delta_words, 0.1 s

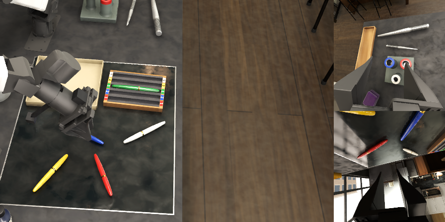R -117 1041 925, 73 68 0, 4 -5 100, 33. L -128 979 1574, 64 72 27, -7 40 -91, 75. Camera 1147, 6 72 70, 100 -8 0

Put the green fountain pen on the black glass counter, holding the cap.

R right 17 up 4 away 38 tipnear 1 cw 1 close 7
